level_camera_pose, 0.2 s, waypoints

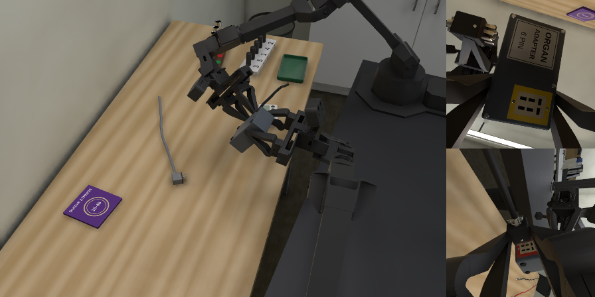R 72 769 919, 59 52 -61, 52 -83 -21, 24. L 72 726 846, -92 -11 38, -38 0 -93, 60. Camera 929, 0 69 73, 100 0 0
R518692480559552439552417479024 L518682461408489538462500407060

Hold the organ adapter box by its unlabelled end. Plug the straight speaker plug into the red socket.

R517692478558552437553417480014 L518682461408489538462499407050
